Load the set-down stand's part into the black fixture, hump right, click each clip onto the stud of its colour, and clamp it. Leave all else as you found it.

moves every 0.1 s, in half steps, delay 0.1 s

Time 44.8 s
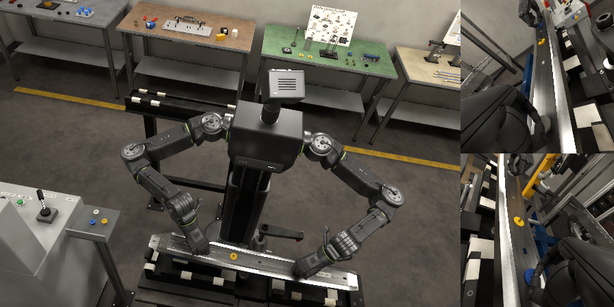C546 R502759380500600500567500426000t514533591i516545592m505538553r491536547l482535543e436723452 L589763367500600500595500532000t515467591i516455592m505462552r492464547l482465543e667721423

R501552504 L501552504
R501534504 L501534504
R501516504 L501516504
L501506504t505478484
hold
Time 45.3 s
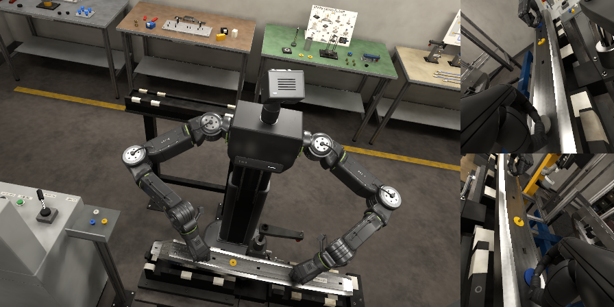C546 R502768380500600500567500426000t514533591i516545592m505538553r491536547l482535543e436726453 L590773367500600500595500532000t515467591i516455592m505462552r492464547l482465543e667724424

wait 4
L499496502
hold
hold
R499500502
R499502502 L499500502
R498508501 L498506501
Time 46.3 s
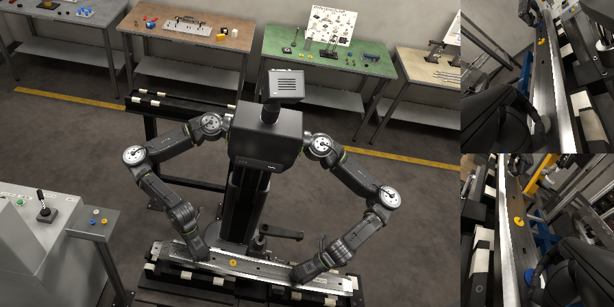C546 R502769380500600500567500426000t514533591i516545592m505538553r491536547l482535543e436727453 L590773367500600500595500532000t515467591i516455592m505462552r492464547l482465543e666724424

R498514501 L498514501
R498522501 L498520501
R499526502 L498526501e494504493
R501530502e503506497 L499530502
R501532502 L499530502
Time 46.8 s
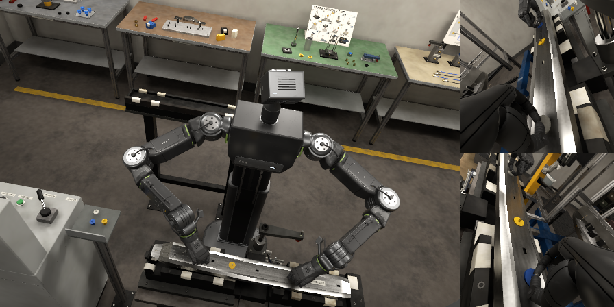C546 R502773379500600500567500426000t514533591i516545592m505538553r491536547l482535543e437728453 L589777367500600500595500532000t515467591i516455592m505462552r492464547l482465543e666725423

R501530502 L499530504
R501528504 L499528504
R501522504 L499524504
R501518504t507522484i506480481 L501518502
R501512504 L501512502
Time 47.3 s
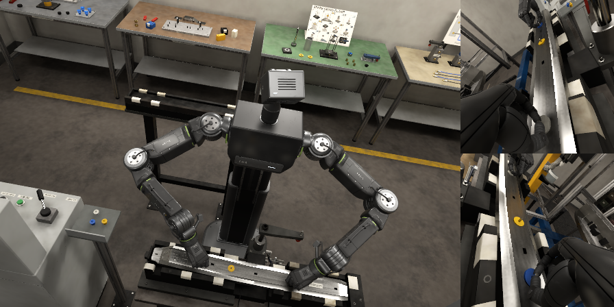C546 R502780379500600500567500426000t514533591i516545592m505538553r491536547l482535543e437730453 L589784367500600500595500532000t515467591i516455592m505462552r492464547l482465543e665728423

R501508504 L499508504
L499502504
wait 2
R501502502t504518488i504484487 L499500502t503482489i504517486
Rt501507497i501494497 Lt501493497i501507496
Rt500499500i500501500 Lt500501500i500499500
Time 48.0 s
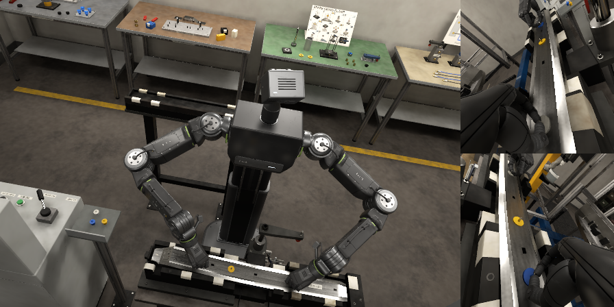C546 R502781379500600500567500426000t516532591i516544591m505538553r491536547l482535543e438731453 L589785367500600500595500532000t515467591i516455592m505462552r492464547l482465543e665728423

Lt500501500
R501500502t500498500i500502500 Lt500502500i500498500
Rt500497500i499503500 Lt500502500i499497500
Rt500494500i499507500m500500501r500499501l500500501 Lt500505500i499494500m500500502r500501501l500500501
Rt500490500i499509500m500499505l501498502 Lt500508500i499492500m500501505r500500503l501502502
Rt499490500m500500505r500499505l500498504 Lt500505499r500502505l500502504
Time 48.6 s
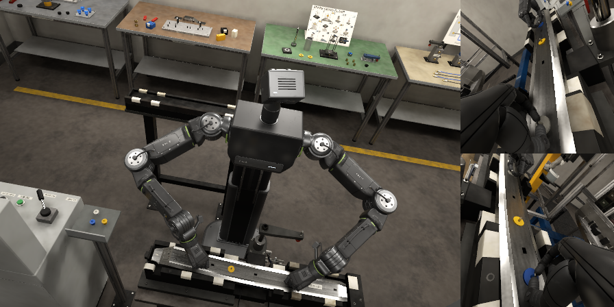C546 R502782379500600500567500426004t516527591i515550591m505537554r491535547l482535543e438731453 L589786367500600500595500532005t515473591i515449592m505462554r492464548l482465543e664728423

Rm500500505r500499504l500499503 Lm500500505r500501503l500501503
Rt499499500m500500505 Lm500500505r500502503
Rt500503500r500499503l501500501 Lr500501503l500500501
Rt500504500l501500501 Lm500501503l500500501
R501496502r500499502l500500501 L501496502m500500501r500500502l500500501
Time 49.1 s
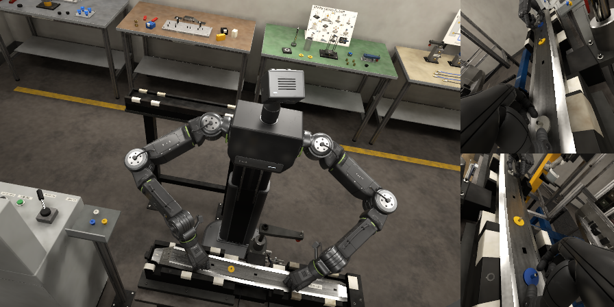C546 R502782379500600500567500426012t515521591i515556592m505537562r491534553l482533547e438731453 L589786367500600500595500532010t515476591i514445592m505463561r492467553l482467547e664728423

R501492502r500500502l500500501 L501492502m500500501l501500501
R499482502l500500501 L499482504r500500501l501500502
R499472504499500498500l500500501 L499470504502498499500
R499452502503506495500l500500501 L501444502507496502500
R499436502508512490500l500500501 L500420500512492505500l500500501
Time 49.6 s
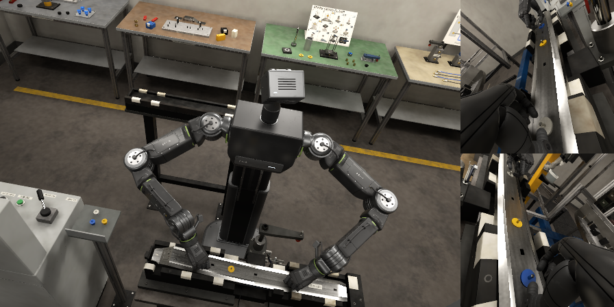C546 R502779379501600500567500426010t515524591i515556592m505537562r491533555l482533549e437729453 L589782367500600501595500533010t515477591i514445592m505463562r492467555l482467549e665727423

R498424501512520484500 L502404499519490508500
R498424501513524480500l501500501 L502402499523488509500
R498436501512522482500 L501422502520490507500
R499452502509516487500 L501446502514492507500
R499472502506508492500 L501472502
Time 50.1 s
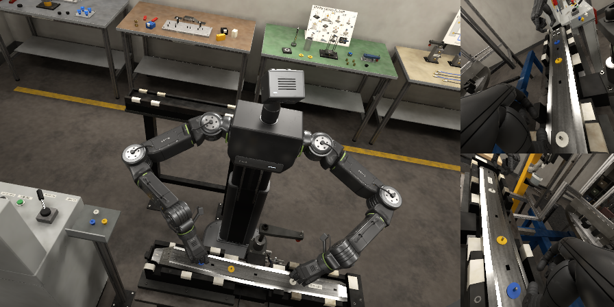C546 R502764379512599507556499417010t515524591i515556592m505537562r491533555l482533550e436725453 L589764367494599513592500539010t515477591i514445592m505463562r492467555l482467550e666722421

L501488502
hold
hold
hold
Rt500499501i500501502m500500501
Rt500494507i500508509m499500510
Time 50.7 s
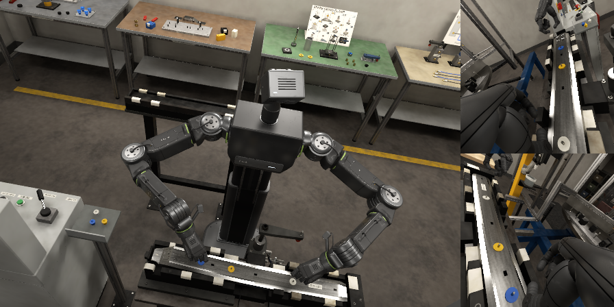C546 R502762379515598509554499416010t515523591i515556592m505537562r491533555l482533550e435725453 L589762367493599515591500541010t515477591i514445592m505463562r492467555l482467550e666721421

Rt500482513i501520514m499511529
Rt500474512i503526510m499537540
Rt498474505i504523502m501549530
Ri504510499m501534512
Rt498492498i503505499m501521501
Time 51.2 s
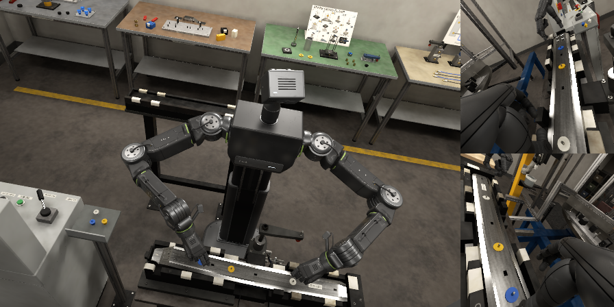C546 R502762379515598509554499416078t513493604i518587605m505580606r491533555l482533550e435725453 L589762367493599515591500541010t515477591i514445592m505463562r492467555l482467550e666721421

hold
hold
R491498506501508498500t500506501i500491501m500492500 L507490502503496503500t499506500i499495499
R480498509504516493500t500511501i500488501m500489500 L516478500506492507500t499511501i499489499
R461496516506530484500t500513501i500488500m500489500 L533458500511486512500t498514502i498485502
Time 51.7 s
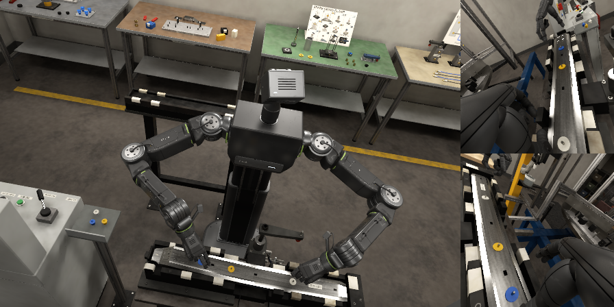C546 R500762380517598509550499414073t513496604i520580606m505582606r491533555l482533550e435724455 L590761367491598517591501542018t514482591i514439591m505463562r492467555l482467550e666721422

R442496523506540476500t500512500i500489500m500489500 L545440499517482516500t498515507i499486507
R425496530505550470500t500512500i500489500m500488500 L556426500520478522500i500490507
R416496534504556468500t500512500i500488500m500488500 L562420498521474526500i500495504
R409496540502560468500t500512500i500489500m500488500 L566424501522472527500t500502501
R404496544498562469500t500510500i500489500m500488500 L567434503520470528500
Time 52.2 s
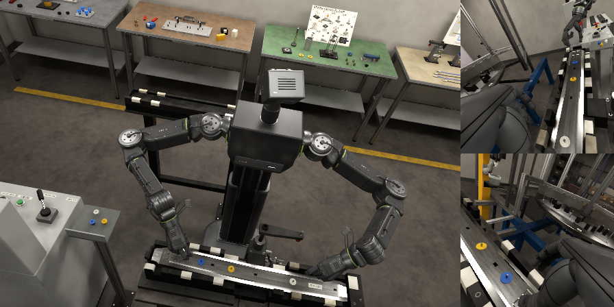C546 R486761385539592502516496401036t513514605i520562606m505564606r491533555l482533550e428719473 L601746366472592527582508557041t512497598i513424599m505463562r492467555l482467550e672716429

R399498549495562472500t500509500i500494500m500494500 L570446507517470527500
R394498552493562475500t500503500i500496500m500495500 L570456509515468527500
R388498560492562477500t500501500m500499500 L571462511513468526500
R381498566493564479500t501506498i500495499m500495498 L569466511511468526500
R374498572492562484500t500502500i500499500m500499500e520434600 L559470512510472522500
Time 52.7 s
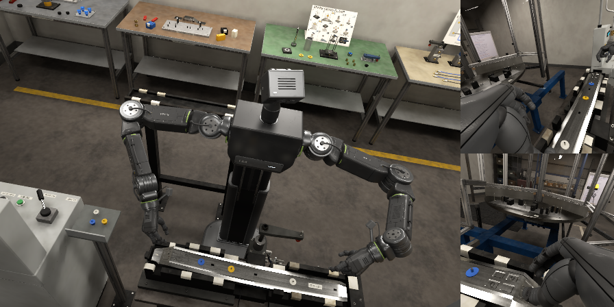C546 R463760395551583476468492406019t513523604i520554605m505555605r491533555l482533550e427702496 L615736368449581527564515576041t513497598i513424599m505463562r492467555l482467550e679711442

R367500578493560487500i500501500e527460596 L548476508509478518500
R362504581494558493500e530476593 L529484507505486511500
R361510584499554498500e532486585 L516492504
R363518585505550503500 L505496503
R365528587512546507500
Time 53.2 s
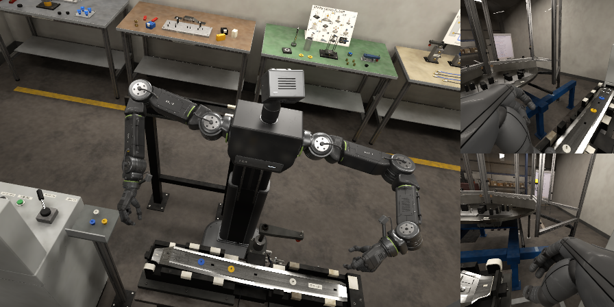C546 R433761412540579454432492427019t513523605i520555605m505555606r491533555l482533550e433695516 L621732369439576524554517583041t513497598i513424599m505463562r492467555l482467550e681708448

R370538588518542512500
R374548586524538514500
R379554585529532515500
R387558583533528516500
R398558576533524514500
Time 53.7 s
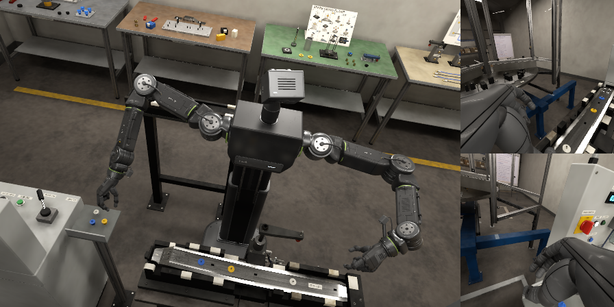C546 R408770428522588458417495445019t513523605i520555605m505555606r491533555l482533550e436694521 L621732369439576524554517583041t513497598i513424599m505463562r492467555l482467550e681708448

R408556569533520514500
R420550560532514512500
R431546553530510511500
R443538544527508509500
R454532537523506509500
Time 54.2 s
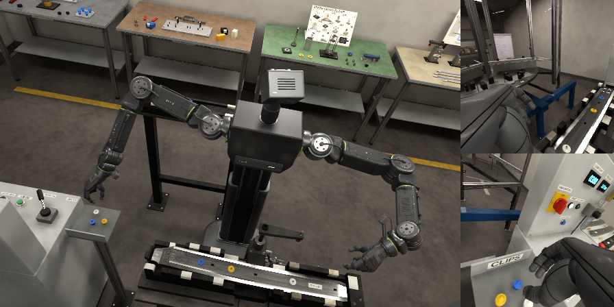C546 R389783443510597479411499455019t513523605i520555605m505555606r491533555l482533550e433692514 L621732368439576524554517583041t513497598i513424599m505463562r492467555l482467550e681708448

R466524527519504508500
R478516518512502505500
R490508511507502502500
hold
hold
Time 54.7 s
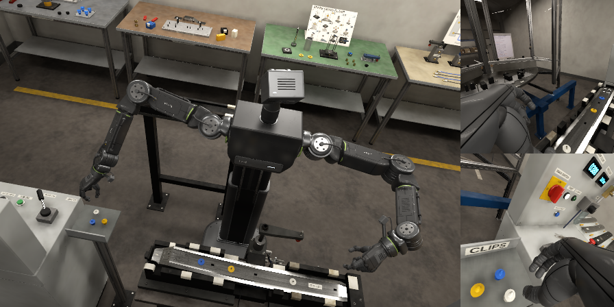C546 R384786447506599487410500457019t513523605i520555605m505555606r491533555l482533550e432693511 L621732368439576524554517583041t513497598i513424599m505463562r492467555l482467550e681708448

hold
R501514502501500502500
R500532500499500504500
R498556501498498509500
R498574501497498511500
R498582501497498511500
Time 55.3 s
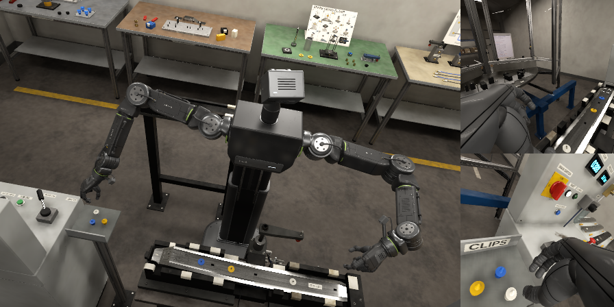C546 R383791447504599487410498457019t513523605i520555605m505555606r491533555l482533550e431697510 L621732368439576524554517583041t513497598i513424599m505463562r492467555l482467550e681708448

R499580498497500511500
R501568498
R502552499
R501536502
R501526504e493508473
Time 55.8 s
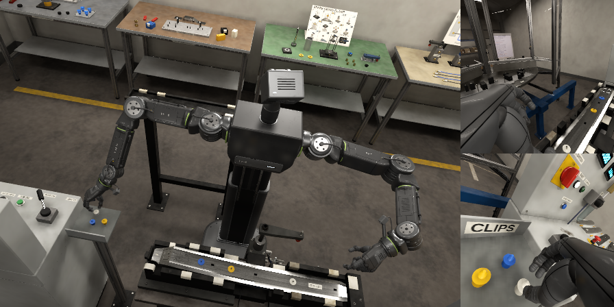C546 R383808446498599485410491456019t513523605i520555605m505555606r491533555l482533550e428709504 L621732368439576524554517583041t513497598i513424599m505463562r492467555l482467550e681708448

hold
hold
hold
R501500502t500504500i500497500m500496500
Rt500506500i500495500m500494500
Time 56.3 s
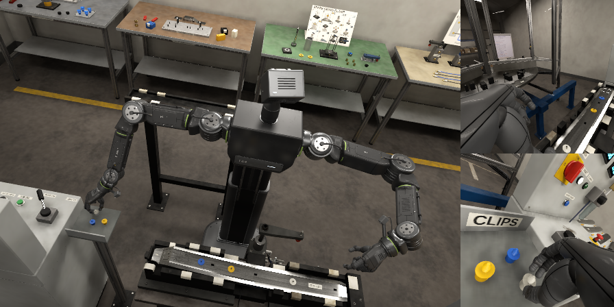C546 R383810447497599485410491456019t513523605i520555605m505555606r491533555l482533550e428709501 L621732369439576524554517583041t513497598i513424599m505463562r492467555l482467550e681707448

Rt500506500i500495500m500494500
Rt500505500i500494500m500494500
Rt500505500i500494500m500494500
Rt500505500i500494500m500494500
Rt500502499i500495499m500497499
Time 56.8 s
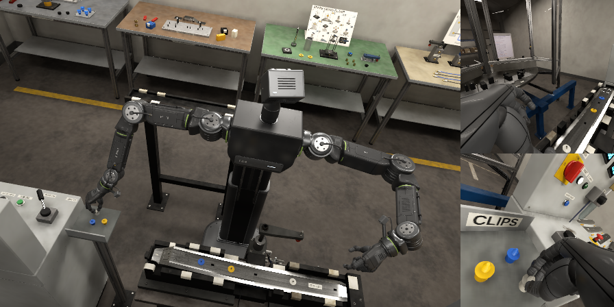C546 R383810447497599485410491456005t513530605i520548606m505547606r491533555l482533550e428709501 L621732369439576524554517583041t513497598i513424599m505463562r492467555l482467550e681707448

Rt500507498i499497499m500497498
R501500502t501510496i499497498m500497497r500500498l500500498
R501494502
R501484502r500500497
R501466502t500507498l501500498
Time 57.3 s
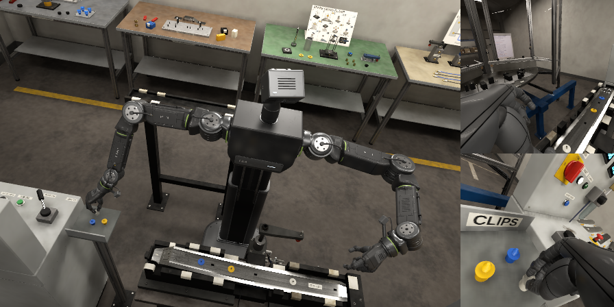C546 R383810447498599485410491457001t513532604i520546605m506545605r492533554l482533548e428709501 L621732368439576524554517583041t513497598i513424599m505463562r492467555l482467550e681707448

R501450502i499495498r500500498
R501446502
R502454501t501507498r500500498l500500498
R502470499
hold
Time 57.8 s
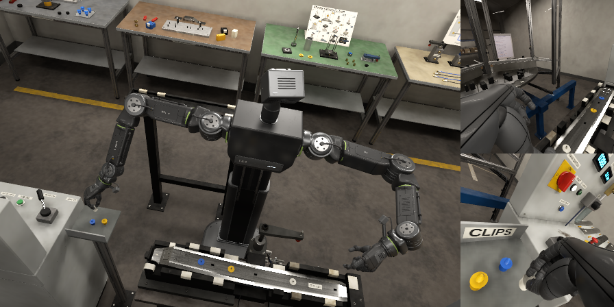C546 R383801447497599486410491457001t513532604i521546605m506545605r492533551l482533546e429704507 L621732369439576524554517583041t513497598i513424599m505463562r492467555l482467550e681707448

Ri498497499m499497499r500501499l500501499
hold
hold
hold
Ri499495498r500501499l500501499
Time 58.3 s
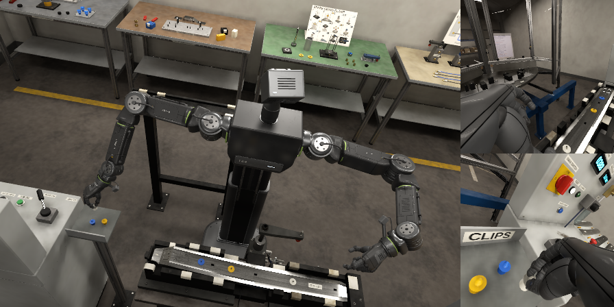C546 R383800447498599486410491457001t513532604i520547605m505545605r492534550l482534544e429704508 L621732368439576524554517583041t513497598i513424599m505463562r492467555l482467550e681707448

R501500504t501505499i500496499m500499500
Rr500501500l500500501
Rt501505498
R501498504
hold
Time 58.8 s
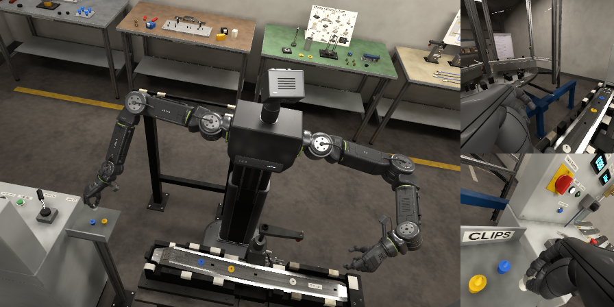C546 R383800447498599485410491457001t513532605i520546606m505545606r492535549l482534545e429704508 L621732368439576524554517583041t513497598i513424599m505463562r492467555l482467550e681707448

hold
hold
R502486501
R504470499498498501500
R513440495496496499500
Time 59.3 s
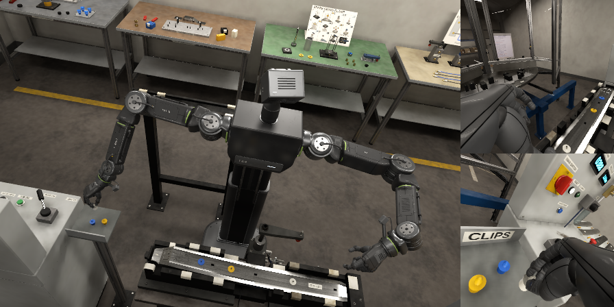C546 R383798447497599485410491456001t513532604i520546606m505545606r492535549l482534545e430702509 L621732368439576524554517583041t513497598i513424599m505463562r492467555l482467550e681707448

R527414485491494496500
R552396470481488490500
R576394451473482484500t501506498i498496498m500497498
R599404435466478480500t501507498i498495498
R613418425463474477500l500500499
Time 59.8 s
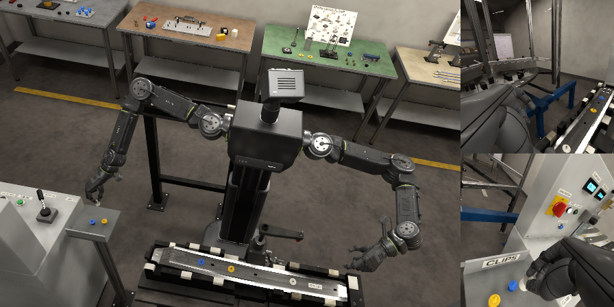C546 R392780440504597475413491451001t513532604i520546605m505545605r492535549l482534545e433694516 L621732369439576524554517583041t513497598i513424599m505463562r492467555l482467550e681707448

R620430419463472477500m500498500r500500499
R623442418467470476500
R626448414471468476500
R627454409476468477500
R628456405478466481500
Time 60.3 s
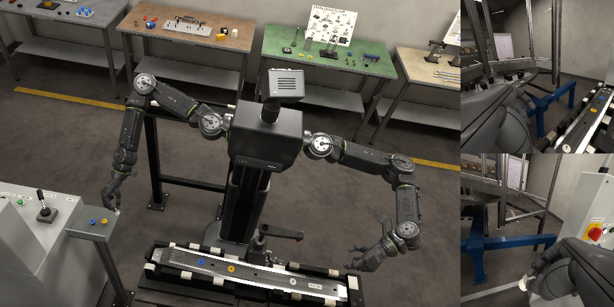C546 R421765420529585455425491434001t513532604i520546605m505544606r492535549l482534544e435693519 L621732369439576524554517583041t513497598i513424599m505463562r492467555l482467550e681707448

R627460401483466484500
R627464399488464487500
R627468399491464488500
R633476408493460489500
R640482418494458493500
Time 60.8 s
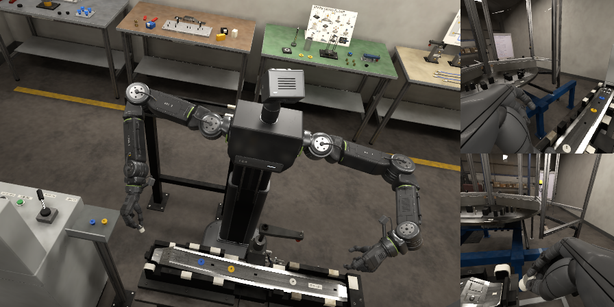C546 R449758398548577459444492418001t513532604i520546605m505544606r492535549l482534544e429697504 L621732368439576524554517583041t513497598i513424599m505463562r492467555l482467550e681707448

R648488433497454497500
R653494444498454499500
R659498453501452502500
R662500456501450504500
R663500458502448508500e517584376
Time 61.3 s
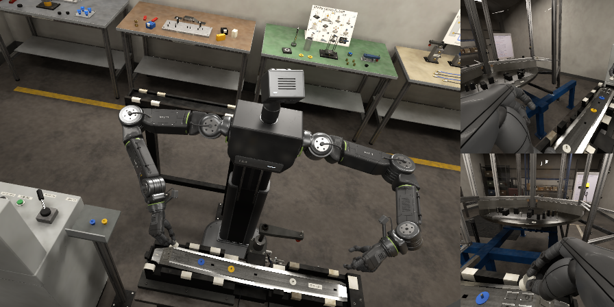C546 R482757386560577478475492404001t513532604i520546605m505544606r492535549l482534544e426714484 L621732369439576524554517583041t513497598i513424599m505463562r492467555l482467550e681707448

R663502458501446510500
R663504460499446513500
R666506463498444515500
R667508465497444519500
R667510465495444522500e591534350
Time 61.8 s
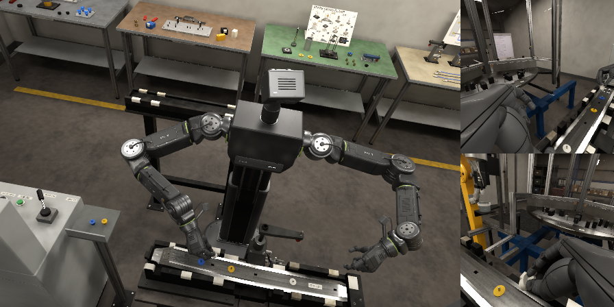C546 R518758378556583502516492402001t513532604i520546605m505544606r492535549l482534544e436729454 L621732368439576524554517583041t513497598i513424599m505463562r492467555l482467550e681707448

R665514467491444523500e604520357
R664518470488442526500
R662524472486442526500
R656526474482444525500
R645526479479448524500
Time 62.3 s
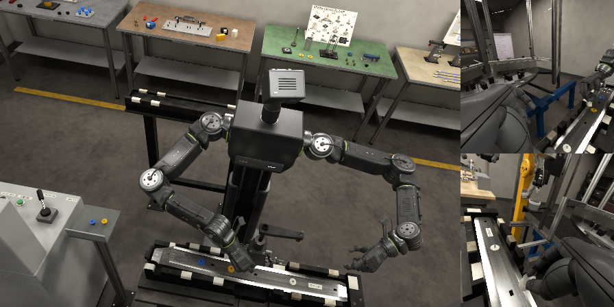C546 R552763371536592516557492419001t513532604i520546605m505544606r492535549l482534544e461732426 L622733368439576524554517583041t513497598i513424599m505463562r492467555l482467550e681707448

R630526483479452522500
R612526487480458520500
R596524489479464516500e603490459
R580522490481470513500
R564520492482476511500
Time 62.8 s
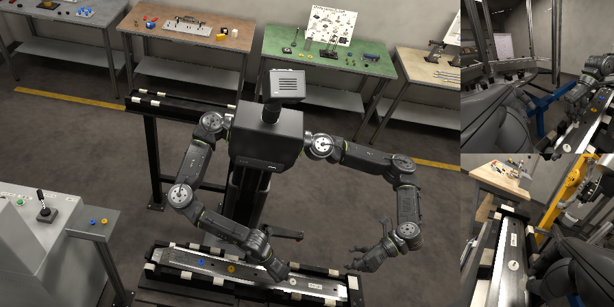C546 R577769368518598511581492442001t513532604i520546605m505544606r492535548l482534544e485730414 L622733368439576524554517583041t513497598i513424599m505463562r492467555l482467550e681707448

R546516494487482507500
R528510497491488504500
R515504500t500507498m500498498
Rt499504499i499496499m501499499
Rr500500501
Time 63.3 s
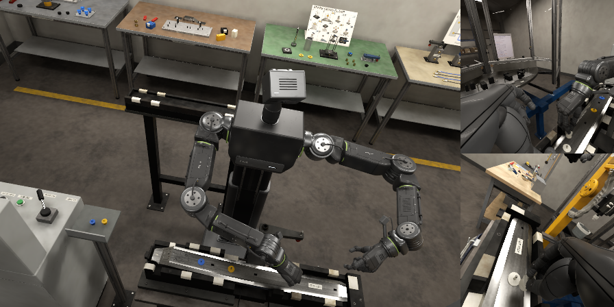C546 R584771366513599507586492450001t512532604i520546605m505545605r492535548l482534544e493730413 L622732368439576524554517583041t513497598i513424599m505463562r492467555l482467550e681707448

Rt500505499l501500501
Rt501506498i500498499m500497499
hold
hold
R497498503i499497499
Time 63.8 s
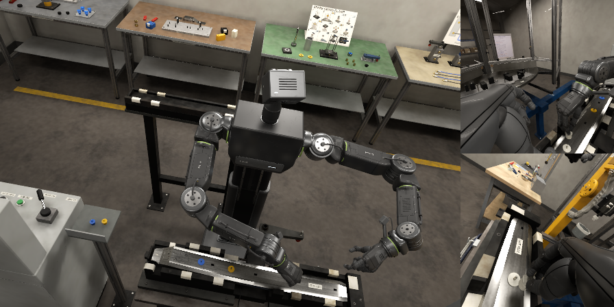C546 R584771366513599507586492450001t513532604i520546605m506545606r492535550l482534545e493730413 L622732368439576524554517583041t513497598i513424599m505463562r492467555l482467550e681707448

R494498502
R492498500t501506498m499497498
Ri499496499
hold
Rt500506498
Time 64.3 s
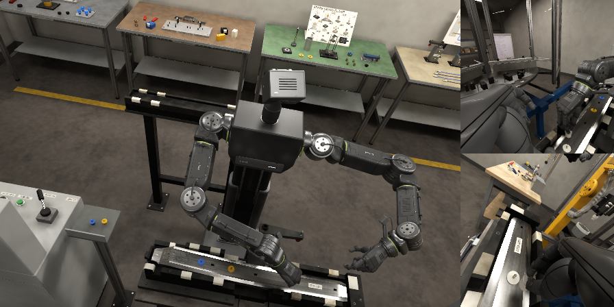C546 R583771366513599507586492450001t513532604i520546606m505544605r492535550l482534545e492730413 L622732368439576524554517583041t513497598i513424599m505463562r492467555l482467550e681707448

Rt500507498i499496498r500500499l500500499
R499498504
R502500506
R508502506
R517506508
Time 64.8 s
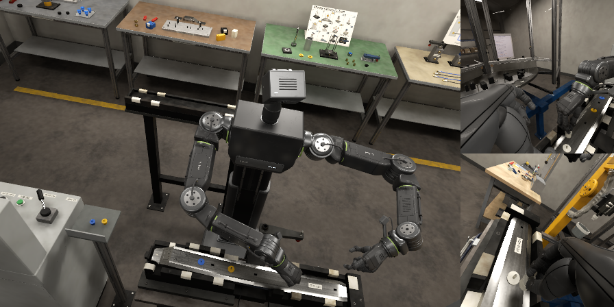C546 R583771366513599507586492450000t512532604i520546605m505545605r492535549l482534544e492730413 L622732368439576524554517583041t513497598i513424599m505463562r492467555l482467550e681707448

R526510512
R528514513
R523518510
R512520507
R503520505
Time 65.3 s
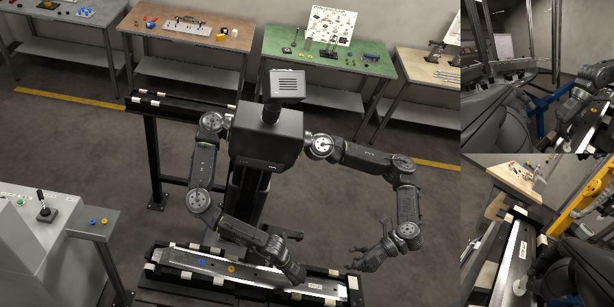C546 R589775368513599507586492450000t512532604i520546605m505545605r492535549l482534544e497732413 L622732368439576524554517583041t513497598i513424599m505463562r492467555l482467550e681707448

R499518504
R499518504
R499516504
R499514504
hold
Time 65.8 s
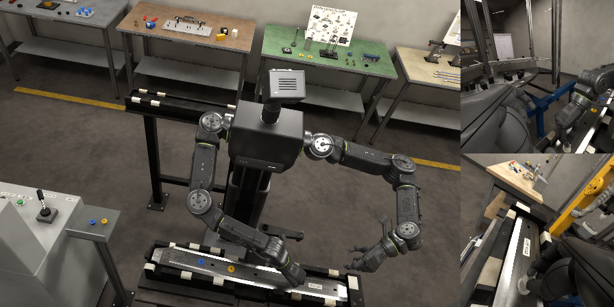C546 R589778368513599506586492450000t512533604i520547605m505545605r492535549l482534544e498734413 L621732368439576524554517582041t513497598i513424599m505463562r492467555l482467550e681707448

hold
R501506504
R501502504t499507498i499495499
R499496504
R499494504
R499492502
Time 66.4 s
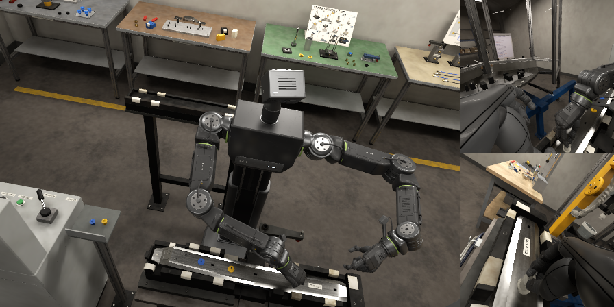C546 R589778368513599507586492450000t512533604i520546606m505545605r492535549l482534544e498734413 L622733368439576524554517583041t513497598i513424599m505463562r492467555l482467550e681707448

R499492502t499505498i499497498m501499499
Rm501499500
Rt500507498i499496499l500500501
Ri499495498m500498499
Rt500507498i499494498m500497499
Rt500508498l500500499
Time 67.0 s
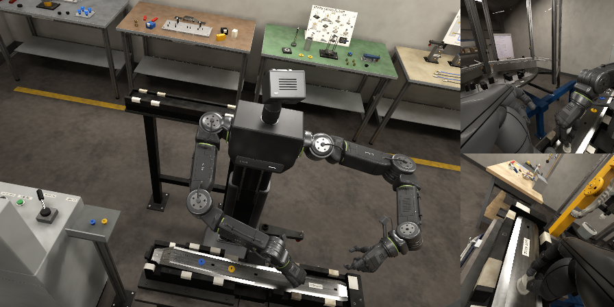C546 R589777368513599507586492450001t511532605i520546605m506545606r492535549l482534545e498733413 L622732368439576524554517583041t513497598i513424599m505463562r492467555l482467550e681707448

hold
R497498505t501507498i499495499
R497500505t500503499i499498499m500499499
R499502504t500499500i500501500m500501500l500500501
Rt500498500
R499498502t500498500i500502500m500502500
R495484503t500498500i500502500m500503500
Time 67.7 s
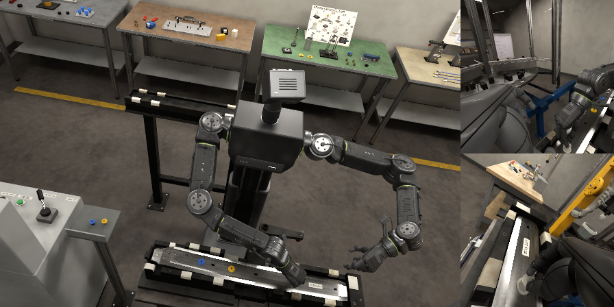C546 R589778368513599507586492450003t511531605i521548606m506546606r492535549l482534545e498734413 L622732368439576524554517583041t513497598i513424599m505463562r492467555l482467550e681707448

R489466505501502498500t500496500i500505500m500506500e486480493
R463446508505512495500t501493500i500507500m500510500r500499503l500500501
R433430513508522492500m500507500r500499504
R392432520513536488500i499503500r500499502l501498503
R360442524519546485500t501499500r500500502
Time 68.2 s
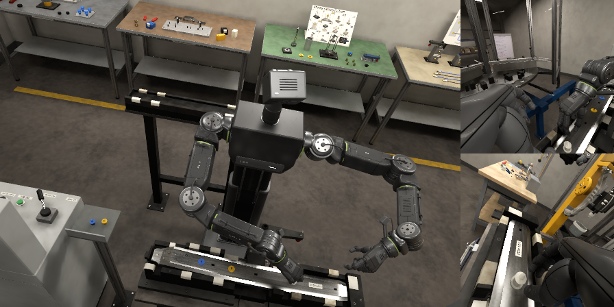C546 R580767369518598508580490440019t512524605i520555606m506556606r492534552l482534546e486729414 L622733368439576524554517583041t513497598i513424599m505463562r492467555l482467550e681707448

R338456530522552480500l501499503
R330468530521556478500r500500502
R327478533519556477500e354504598
R327482535517556477500r500500502l500500501e362496612
R325486535515556478500
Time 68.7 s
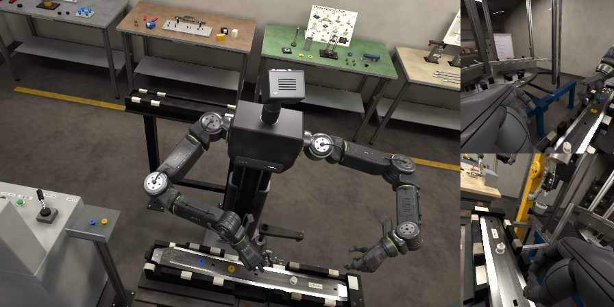C546 R545760375538592510548490413020t513523605i520555606m506556606r492534554l482533549e454730431 L621732368439576524554517583041t513497598i513424599m505463562r492467555l482467550e681707448

R326488537512556476500
R326490537509556477500
R326492539507556478500
R326494539505556478500
R326496539503556479500
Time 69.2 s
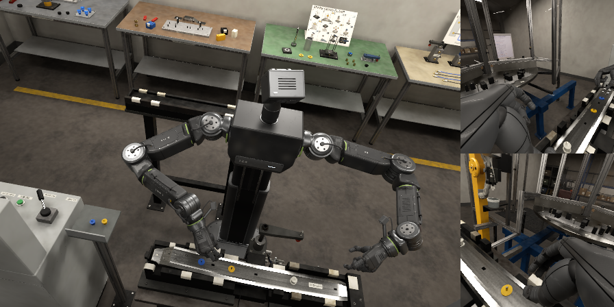C546 R509757382555584496506491401020t513523605i520555606m506556606r492534555l482532550e432725463 L621732368439576524554517583041t513497598i513424599m505463562r492467555l482467550e681707448

R329496540499556482500
R329496540498554484500
R331498542496552486500
R332498544497552490500
R338502552498550494500e508420593
